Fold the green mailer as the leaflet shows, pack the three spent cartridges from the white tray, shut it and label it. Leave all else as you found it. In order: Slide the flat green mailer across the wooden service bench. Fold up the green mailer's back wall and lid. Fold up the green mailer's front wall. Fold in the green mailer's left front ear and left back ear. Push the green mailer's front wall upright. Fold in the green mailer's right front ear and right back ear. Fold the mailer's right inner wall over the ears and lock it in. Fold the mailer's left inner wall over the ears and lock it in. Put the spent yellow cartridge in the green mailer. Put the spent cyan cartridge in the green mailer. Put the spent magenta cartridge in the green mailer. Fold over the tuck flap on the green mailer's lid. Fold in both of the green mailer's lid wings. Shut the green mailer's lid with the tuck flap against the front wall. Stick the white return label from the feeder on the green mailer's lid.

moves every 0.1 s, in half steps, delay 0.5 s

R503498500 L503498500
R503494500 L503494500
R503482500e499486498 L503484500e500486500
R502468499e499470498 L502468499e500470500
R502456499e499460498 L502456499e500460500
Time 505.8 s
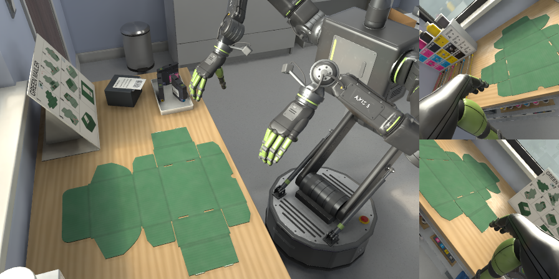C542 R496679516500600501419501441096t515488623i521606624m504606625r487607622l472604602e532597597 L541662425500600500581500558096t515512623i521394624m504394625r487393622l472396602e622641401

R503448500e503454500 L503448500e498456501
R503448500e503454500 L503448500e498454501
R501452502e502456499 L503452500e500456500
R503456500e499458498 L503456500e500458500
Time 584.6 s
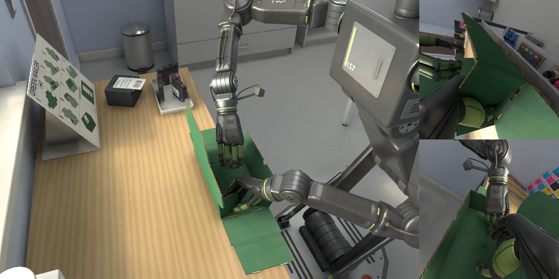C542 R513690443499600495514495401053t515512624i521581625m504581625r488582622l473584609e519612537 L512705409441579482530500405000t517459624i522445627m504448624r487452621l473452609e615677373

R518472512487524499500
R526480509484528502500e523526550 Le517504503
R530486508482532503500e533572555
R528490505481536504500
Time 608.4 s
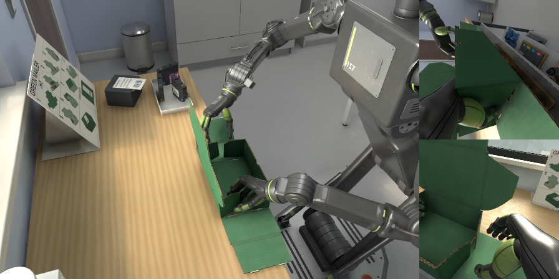C542 R503694473507587451408486463064t515507624i521586625m504586625r487587621l472589609e559650570 L512705410434573483525500403000t516461624i521447626m504449624r487453621l473452609e619677371

R560530521490478537500
R558548522486480535500
R550562521483484534500
R541574515483486534500e594570452
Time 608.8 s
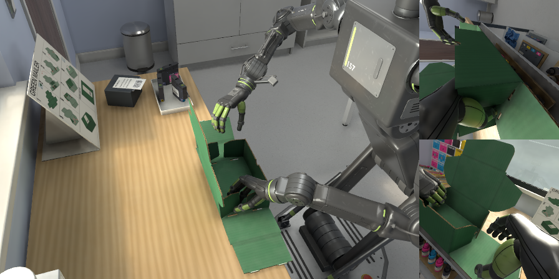C542 R514692481488588455426462444064t515507624i521586625m504586625r487587621l472589609e570642581 L512705410434573483525500403000t516461624i521447626m504449624r487453621l473452609e619677371

R530588508483492527500
R521602502483496517500
R512592496483498514500
R503572493487498512500
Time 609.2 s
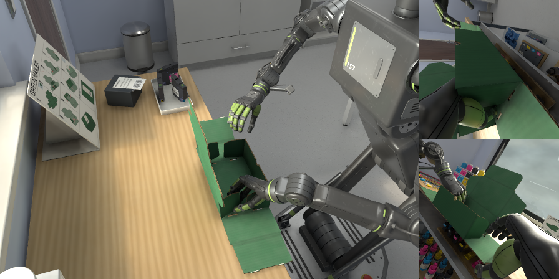C542 R527699486472578444450438439064t515507624i521586625m504586625r487587621l472589609e590646583 L512705409434573483525500403000t516461624i521447626m504449624r487453621l473452609e618677371

R475548486491498509500
R442528478497500502500
R440508479
R462490485
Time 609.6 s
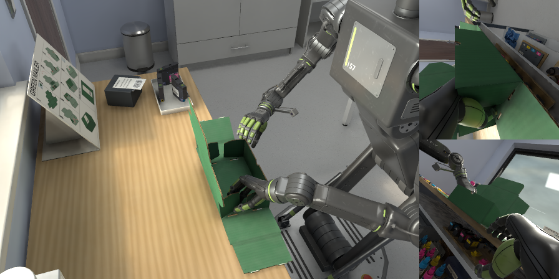C542 R533718487462563433467423446064t515507624i521586625m504586625r487587621l472589609e606662570 L512705409434573483525500403000t516461624i521447626m504449624r487453621l473452609e618677371

R483470490
R491450494
R487444499502494499500 L508530497
R480448502503486498500
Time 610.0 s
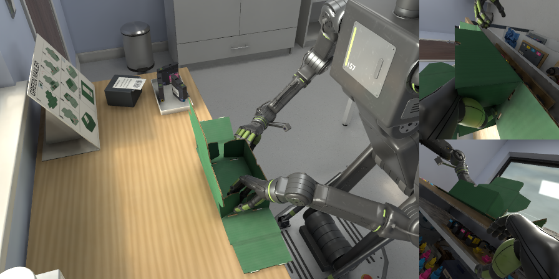C542 R526727484459557429471418451064t515507624i521586625m504586625r487587621l472589609e601672559 L512705410434573483525500403000t516461624i521447626m504449624r487453621l473452609e618677371

R470452502505482496500
R464454501505480496500m499503500
R461454494506476498500
R460454482508472497500m499504499
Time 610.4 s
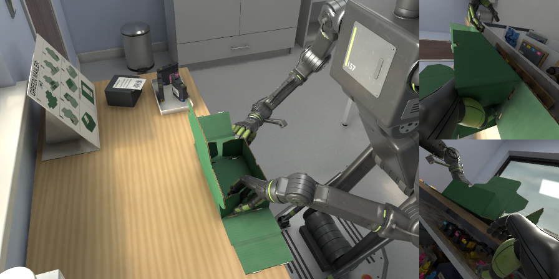C542 R523720483459557429471418450063t515507624i521586625m505585625r487587621l472589609e598671561 L512704409433572483526500403000t516461624i521447626m504449624r487453621l473452609e619677371

R464456474509470496500m499505499
R469460468510468497500
R476464460512468499500m499505500 L510536500498502494500
R482466454513468498500m499505500 L510538500
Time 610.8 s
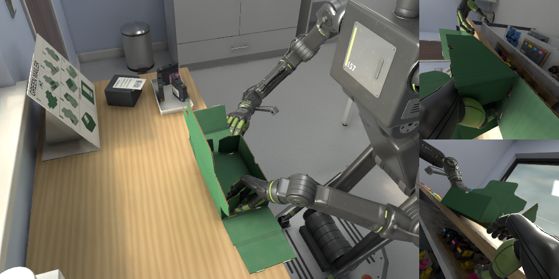C542 R517710483471561426477421444062t515507624i521586625m505584625r487587621l472589609e588664569 L512704409431571483525501403000t517462624i521447626m504450624r488454620l473452609e619677371

R489478468510478497500
R496490484503490498500m500502501
Ri499508500m501498501
R500498493i499510500m501497500
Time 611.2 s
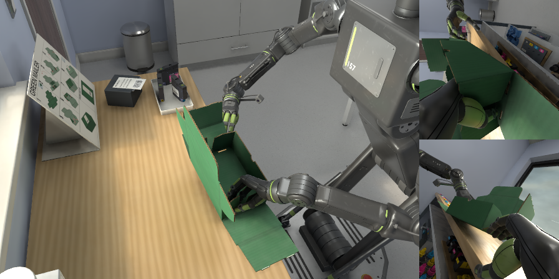C542 R512702479488565425490424435064t515507624i521586625m504586625r487587621l472589609e571657571 L512704409431570482526501403000t517463625i520447626m504451623r488454620l473452609e620677371

Ri499511500m501497500
Rt500504500i500507501m500497500r500496500l500497500
R493502497503492500500t500505500i500502500m500499500l500496500
R487506502507482500500t501513500i500497500m500497500
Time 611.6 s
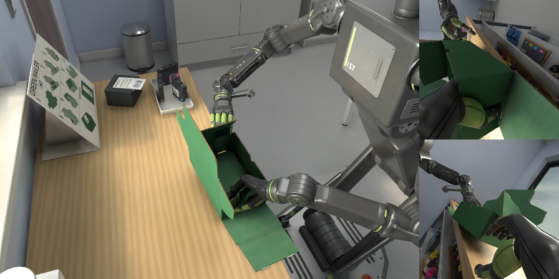C542 R510698474499569428499428431062t515507624i521579625m503590625r487587621l472589609e561654568 L512704409431570482526501403000t517463625i520447626m504451623r488454620l473452609e620677371

R484506504508476501500t500501500i500504500m500497500
R483506507508474501500m500498500
R483504507507478500500
R485500506504484499500i500501500
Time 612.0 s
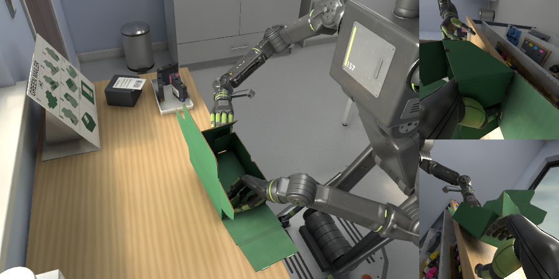C542 R510698474499570428499428430058t515509624i521580625m504586625r487585622l472587609e561654568 L512704409431570482526501403000t517463625i520447626m504451623r488454620l473452609e619677371

R482500506503490500500
R479500505501492502500m500502500
R478498504500494500500
R478494501497496500500m500503500
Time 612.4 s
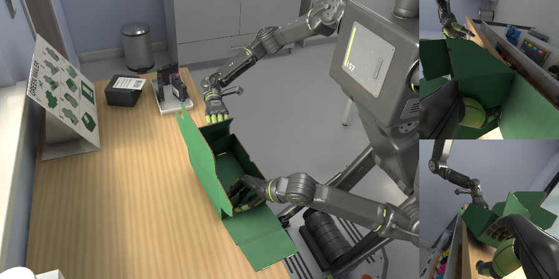C542 R507700477511573433512432428054t515512624i521582625m504581625r487583622l472585609e553653564 L512704409432571482527501404000t517462624i520447626m504451623r488454620l473452609e619677372

R477488499496498498500
R473482497493498497500
R471476494494498499500
R473474493494500499500
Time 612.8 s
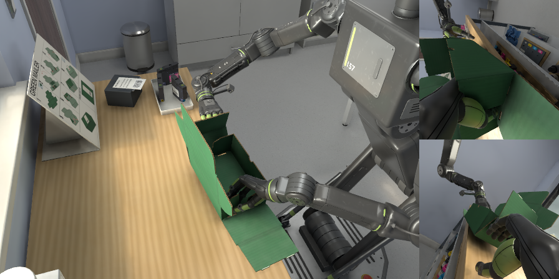C542 R503700479517574435518433428056t515511624i521583625m504582625r487583622l472585609e547653558 L512704409433572481527501404000t517462624i521447626m504451623r488454620l473452609e619677372

R481482494m500501501
R492492496
hold
hold
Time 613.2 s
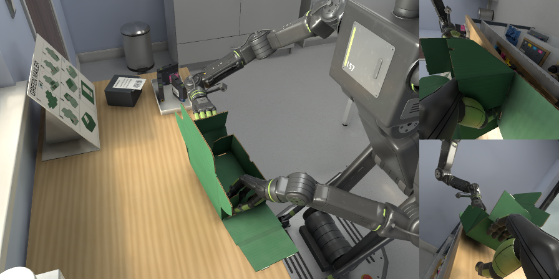C542 R498697479519571432519430431056t515511624i521583625m504583625r487583622l472585609e544653554 L512704409433572481527500404000t517462624i521447626m504451623r488454620l473452609e619677372

hold
hold
hold
R502498496m500500499
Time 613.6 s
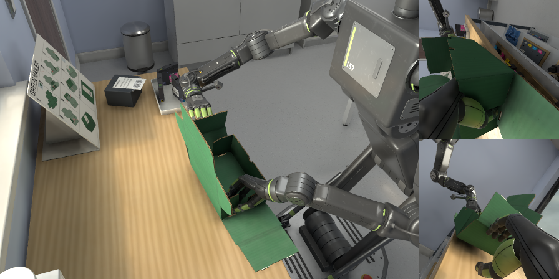C542 R494694478519570431518428433056t515511624i521582625m504583626r487583622l472585609e541653551 L512704409433572481527500404000t517462624i521447626m504451623r488454620l473452609e619677372

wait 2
R501498494498500501500 L513534498494506499500
R500496490498500504500 L512534499489506495500
R501496487498500504500 L510534500488504494500
R501494487498500504500i500502500 L512534499488504494500
R502494489498500504500 L512534499488504494500
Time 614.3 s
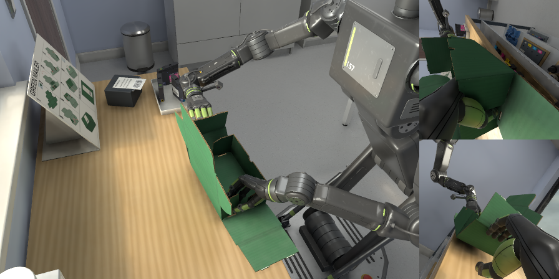C542 R495694478519570431518428433056t515511624i521582625m504583625r487583622l472585609e542653552 L512704409433572481527500404000t517462624i521447626m504451623r488454620l473452609e619677372

R502496489 L512532499489504495500
R501498492 L509532496493504497500
Ri500502500
hold
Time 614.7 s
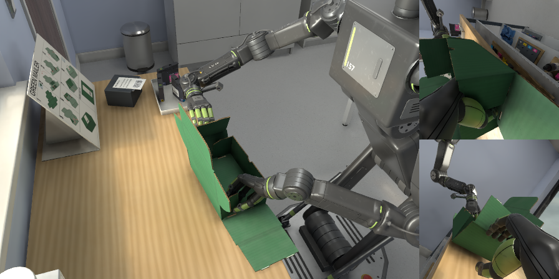C542 R495694476517569430520428434056t515511624i521581625m504583625r487583622l472585609e542653551 L511704410435572477527494404000t517462624i521447626m504451623r488454620l473452609e617678373

hold
R505490479497504510500i501502500
R509482461494506519500
R508482453493502527500
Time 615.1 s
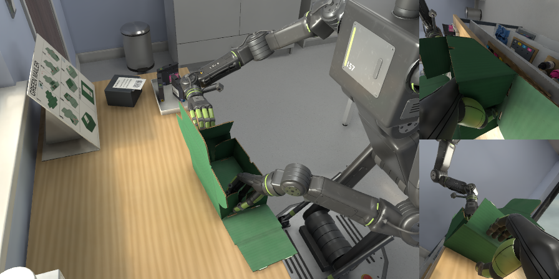C542 R495693475516569429521427435056t515511624i521582625m504583625r487583622l472585609e542653551 L512705410436572474526488404000t517462624i521447626m504451623r488454620l473452609e615678374

R501484450495498531500
R499486447501496532500i500501500
R500486446507496530500
R501492453514498529500i499500500
R500496463520502528500
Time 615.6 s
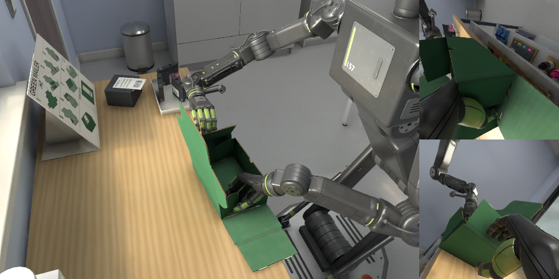C542 R495691471510568427525427436056t515511624i521583625m504583625r487583622l472585609e543654553 L512705410436572474525488404000t517462624i521448626m504451623r488454620l473452609e615678374

R501504474523506525500
R500510483525508524500
R502520489525512524500i500499500e501488514
R501526492522514521500
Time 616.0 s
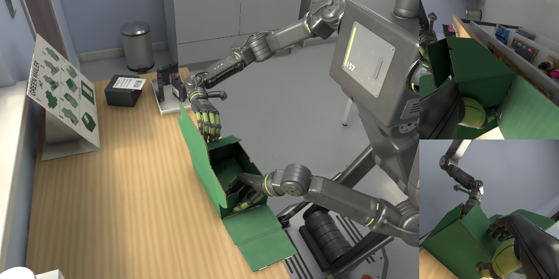C542 R495688459494569428544437436057t515511624i522584625m504583625r487583622l472585609e542653550 L512705410436572474525488404000t517462624i521448626m504451623r488454620l473452609e615678374

R502520496514510512500i500498501
Ri501496501
Ri501495501
Ri501494500
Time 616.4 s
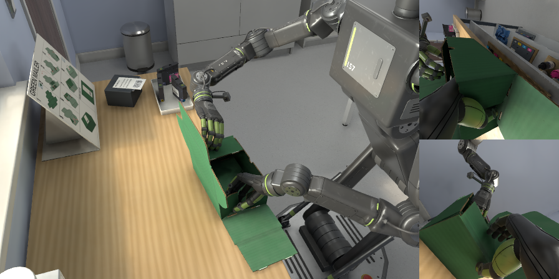C542 R495689455479577439551456426057t515511624i521584625m504583625r487583622l472585609e540650552 L512705410436572474525488404000t517462624i521448626m504451623r488454620l473452609e615678374

Ri501494500
Ri500494500
Ri500494500
hold
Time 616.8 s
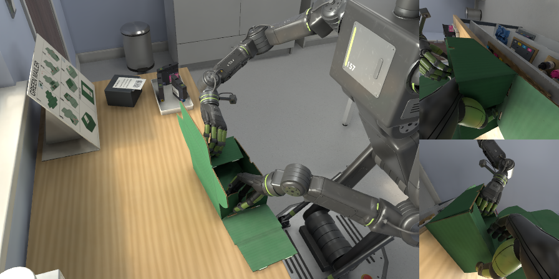C542 R495692454467580449550469419058t515511624i520586626m504583625r487583622l472585609e541649555 L512705410436572474525488404000t517462624i521448626m504451623r488454620l473452609e615678374

Ri500494499
hold
hold
R497510500505504504500t500505500i500497500m500496500r500495500l500494500
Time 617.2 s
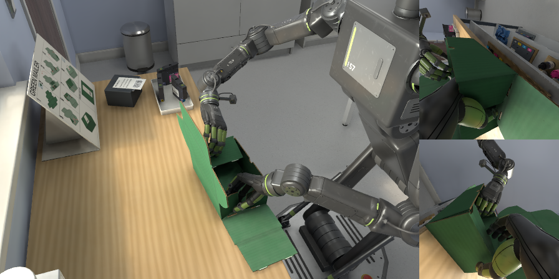C542 R495692454467580449550469419057t515511624i521584626m504583625r487583622l472585609e541649555 L512705410436572474525488404000t517462624i521448626m504451623r488454620l473452609e615678374

R499516498511508509500t500501500i500498500m500499500r500494500l500495500
R500518500514510509500t500507499i500496500m500499500
R500518500513510508500
R501518502511508509500t500506500i500495500m500498500r500498500l500498500
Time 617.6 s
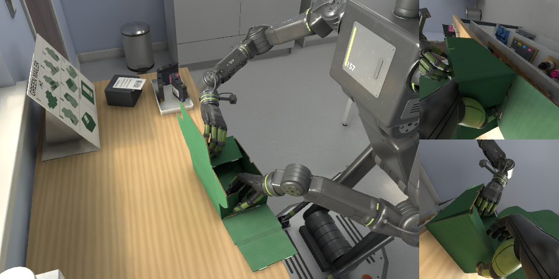C542 R495692454467580449550469419056t515511624i521582625m504583625r487583622l472585609e541649555 L512705410436572474525488404000t517462624i521448626m504451623r488454620l473452609e615678374

R501516502510508507500t500505500i500494500m500497500r500497500l500497500
R500514500510508507500i500494500m500497500r500497500l500496500
R500514500510508507500t500504500i500494500m500497500r500497500l500497500
R500516500512506506500t500503500i500495500m500497500r500497500l500497500
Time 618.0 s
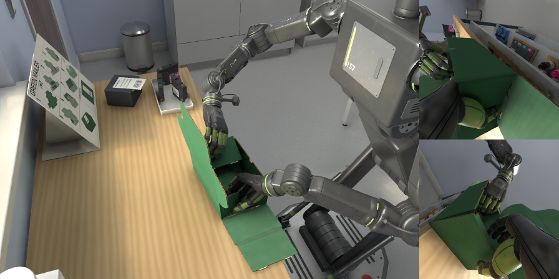C542 R495694455461581455548476415052t515514624i521582625m504581625r487578622l472580609e540647556 L512705410436572474525488404000t517462624i521448626m504451623r488454620l473452609e615678374

R500518500514506505500t500504500i500495500m500497500r500497500l500497500
R500520500516504506500t500505499i500494500m500497500r500497500l500497500
R498518501514504505500t500506499i501493499m500496500r500497500l500497500
R497514502508504504500t500506499i501493499m500496500r500497500l500497500
